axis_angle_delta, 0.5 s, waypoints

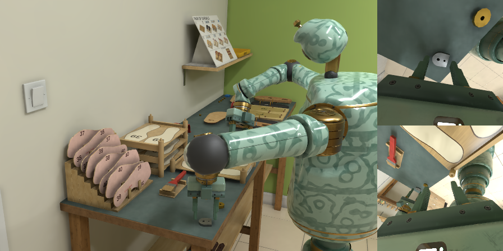R 379 -143 152, -6 49 -87, -58 -73 -37, 51. L 370 215 30, 0 0 -100, -93 -37 0, 50. Base. Camera 18 1200 645, 37 -88 -30, -92 -39 2

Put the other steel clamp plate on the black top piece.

right position: -1.7 6.0 -1.7; rotation: -0.09 -0.44 0.90 51.1; gripper: 4.9
left position: 0.0 0.1 -1.9; rotation: -0.22 -0.89 0.41 0.1; gripper: 1.3
base: 0.0 0.0 0.0
